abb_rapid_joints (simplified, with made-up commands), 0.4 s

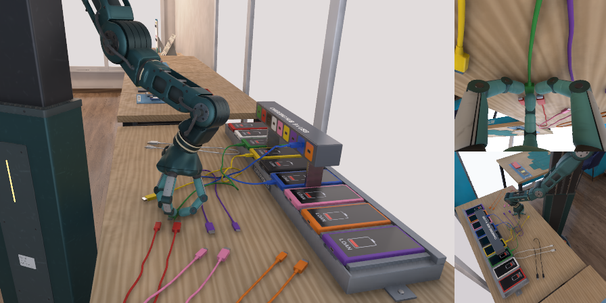R joints 107 27 44 -9 -104 18, -94 -344 4, -36 -1 -93, -43 -89 18, 15, tips 0 -20 137, 16 9 137, -9 5 135. Torso joints 824. Base. Camera -693 -624 412, 90 25 -36, 28 -96 4
MoveAbsJ [106.8,27.1,43.7,-9.5,-103.6,17.6], v10, fine, tool0;
g_MoveTo 15.3;
Set_thumb [0.0,-19.8,136.7];
Set_index [15.7,9.1,136.8];
Set_middle [-8.6,5.0,135.4];
Set_torso [824.3];
Set_base [0.0,0.0,0.0];

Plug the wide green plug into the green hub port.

MoveAbsJ [112.0,35.9,25.0,-3.6,-97.3,9.1], v200, fine, tool0;
g_MoveTo 12.4;
Set_thumb [0.0,-18.9,136.3];
Set_index [16.0,8.7,136.7];
Set_middle [-4.5,2.3,136.5];
